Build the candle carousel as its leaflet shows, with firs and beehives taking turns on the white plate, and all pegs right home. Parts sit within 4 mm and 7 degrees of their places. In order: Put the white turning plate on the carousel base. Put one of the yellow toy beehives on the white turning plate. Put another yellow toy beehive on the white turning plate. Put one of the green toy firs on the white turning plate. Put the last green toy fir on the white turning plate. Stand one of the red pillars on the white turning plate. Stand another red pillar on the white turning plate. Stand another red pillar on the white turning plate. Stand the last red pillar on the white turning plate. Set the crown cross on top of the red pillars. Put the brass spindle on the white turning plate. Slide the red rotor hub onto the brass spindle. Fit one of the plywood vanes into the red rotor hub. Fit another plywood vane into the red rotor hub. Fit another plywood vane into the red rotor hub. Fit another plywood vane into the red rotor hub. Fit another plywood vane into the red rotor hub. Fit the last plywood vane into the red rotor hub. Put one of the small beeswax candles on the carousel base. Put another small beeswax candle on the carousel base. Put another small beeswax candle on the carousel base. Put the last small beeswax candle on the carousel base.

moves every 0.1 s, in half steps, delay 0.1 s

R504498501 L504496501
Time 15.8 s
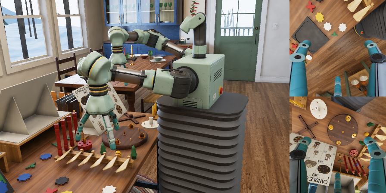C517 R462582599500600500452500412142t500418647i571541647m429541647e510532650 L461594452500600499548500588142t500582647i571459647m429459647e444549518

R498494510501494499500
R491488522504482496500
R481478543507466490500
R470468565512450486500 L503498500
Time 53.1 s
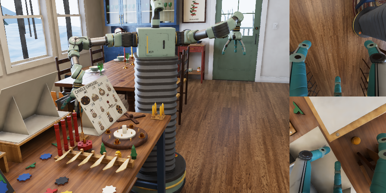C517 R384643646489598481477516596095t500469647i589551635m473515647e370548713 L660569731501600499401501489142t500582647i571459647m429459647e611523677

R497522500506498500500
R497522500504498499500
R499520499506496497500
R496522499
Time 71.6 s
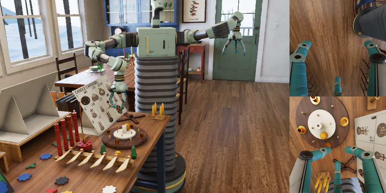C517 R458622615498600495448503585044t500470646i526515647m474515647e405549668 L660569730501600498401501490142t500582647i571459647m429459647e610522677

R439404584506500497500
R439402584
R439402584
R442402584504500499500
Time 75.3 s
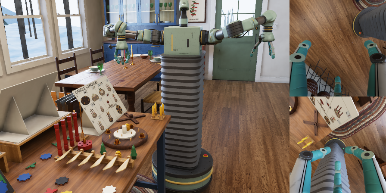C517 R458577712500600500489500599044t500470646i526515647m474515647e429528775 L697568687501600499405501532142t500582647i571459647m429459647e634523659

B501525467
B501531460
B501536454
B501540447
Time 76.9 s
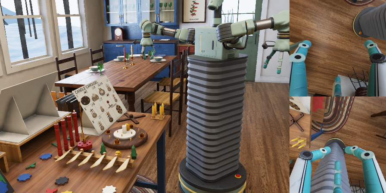C517 R504577755500600500557500582044t500470646i526515647m474515647e523528822 L667569578499600499450501587142t500582647i571459647m429459647e602523598

B506567411
B505566412
B505564413
B505563416
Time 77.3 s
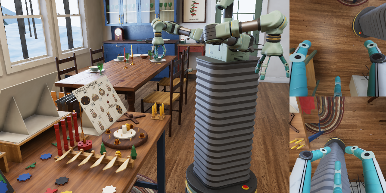C517 R525577760500600500576500565044t500470646i526515647m474515647e561528821 L639569549499600499474501596142t500582647i571459647m429459647e581523585

B505560419
B504557423
B503554427
B503551432
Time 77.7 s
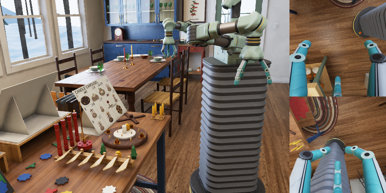C517 R546576761500600500589500546044t500470646i526515647m474515647e594528812 L607569529499600499496501600142t500582647i571459647m429459647e559523577

B503547437
B502543442
B502539448
B502534455
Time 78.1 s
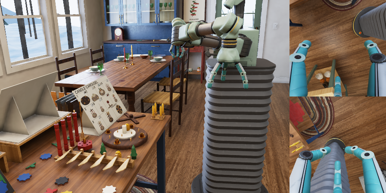C517 R561577758500600500596500529044t500470646i526515647m474515647e618528799 L580569518499600500515501599142t500582647i571459647m429459647e542523575

B501529462
B500523468
B500518475
B501513483
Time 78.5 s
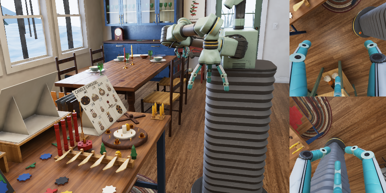C517 R571577755500600500598500518044t500470646i526515647m474515647e632528789 L562569515499600500526501597142t500582647i571459647m429459647e530523575

B500507490
hold
hold
hold
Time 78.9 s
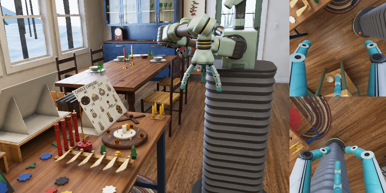C517 R574577754500600500599500514044t500470646i526515647m474515647e636528786 L556569514499600500529501596142t500582647i571459647m429459647e527523575

hold
hold
hold
B500501500
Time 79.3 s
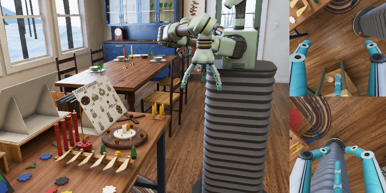C517 R574577755500600500599500514044t500470646i526515647m474515647e636528786 L557569515499600500529501596142t500582647i571459647m429459647e527523575

B501506499
B502513497
B504521494
B505528493
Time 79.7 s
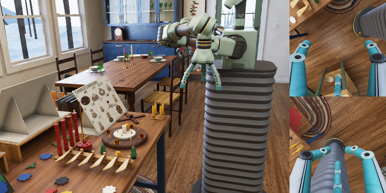C517 R574577753500600499599500514044t500470646i526515647m474515647e636528784 L556568514498600499529501596142t500582647i571459647m429459647e526523574

B506536491
B507542490
B508548488
B509553487
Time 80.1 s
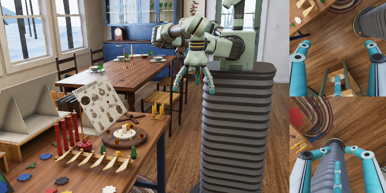C517 R570577742500600500599500511044t500470646i526515647m474515647e632527772 L546569503499600500532501595142t500582647i571459647m429459647e518523564

B510559485
B511563484
B512566484
B513568484
